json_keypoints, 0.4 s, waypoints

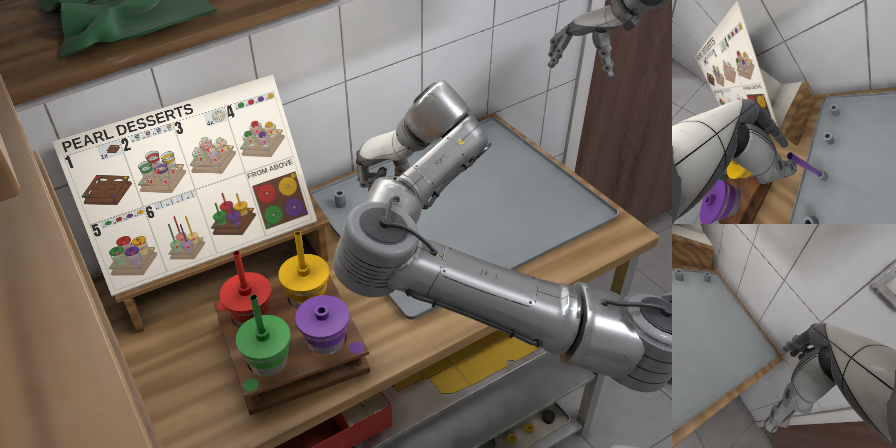R 674 -273 246, 0 0 -100, 94 34 0, 104, tips 9 -10 133, 25 112 135, 6 113 135, -11 113 131. L 667 258 198, 0 0 -100, -76 -65 0, 13, tips 15 -30 134, 16 -72 136, 6 -47 80, -11 -43 71. Base. Camera -228 864 1112, 64 -36 -68, -55 -83 -8
{"right": {"points": [674.5, -273.1, 366.4, 616.1, -294.2, 246.5, 732.3, -251.9, 246.2], "thumb": [8.8, -10.0, 133.1], "index": [24.9, 112.2, 134.9], "middle": [6.5, 112.7, 135.3], "ring": [-11.3, 113.1, 131.3]}, "left": {"points": [666.0, 257.8, 317.8, 653.9, 247.3, 197.7, 679.1, 268.7, 197.9], "thumb": [15.2, -30.4, 134.4], "index": [16.5, -72.0, 135.9], "middle": [6.4, -47.2, 79.7], "ring": [-10.6, -43.4, 71.0]}, "base": [0.0, 0.0, 0.000]}

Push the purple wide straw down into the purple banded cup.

{"right": {"points": [674.9, -272.5, 366.2, 616.6, -293.8, 246.3, 732.8, -251.4, 246.0], "middle": [6.5, 112.7, 135.4], "ring": [-11.4, 113.0, 131.4]}, "left": {"points": [665.4, 258.5, 287.6, 653.2, 247.8, 167.5, 678.7, 269.4, 167.6], "thumb": [15.1, -30.4, 134.4], "index": [16.9, -72.5, 135.7], "middle": [6.2, -47.5, 79.9], "ring": [-10.6, -43.4, 71.1]}, "base": [0.0, 0.1, 0.000]}
